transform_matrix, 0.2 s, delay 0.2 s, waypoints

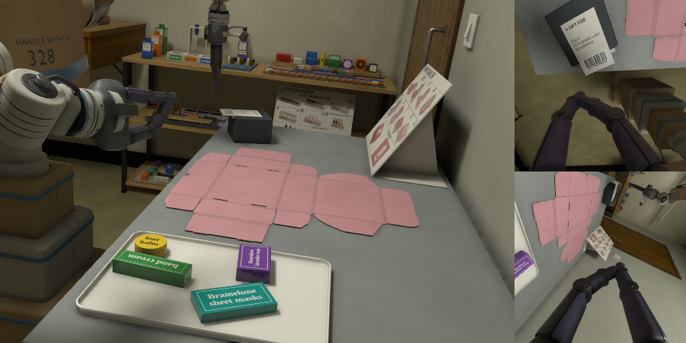R 467 -344 1012, 38 90 -20, -27 32 91, 0, tips 0 20 141, 0 33 158. L 363 389 953, 0 0 -100, 0 -100 0, 0, tips 0 -25 137, 0 -32 156. Base. Camera 708 -1078 1212, -12 93 -33, 98 17 10
right matrix: -0.884 -0.267 0.385 0.467 0.297 0.316 0.901 -0.344 -0.362 0.910 -0.200 1.012; gripper: 0.000; thumb: 0.000 0.020 0.141; index: 0.000 0.033 0.158
left matrix: 1.000 0.000 -0.002 0.363 0.000 -1.000 0.002 0.389 -0.002 -0.002 -1.000 0.953; gripper: 0.000; thumb: 0.000 -0.025 0.137; index: 0.000 -0.032 0.156
base: 0.000 0.000 0.000

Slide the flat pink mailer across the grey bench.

right matrix: -0.868 -0.361 0.340 0.516 0.232 0.310 0.922 -0.268 -0.438 0.880 -0.186 1.042; thumb: 0.000 0.035 0.128; index: 0.000 0.025 0.156
left matrix: 1.000 0.000 -0.001 0.362 0.000 -1.000 0.001 0.388 -0.001 -0.001 -1.000 0.953; thumb: 0.000 -0.033 0.129; index: 0.000 -0.022 0.156
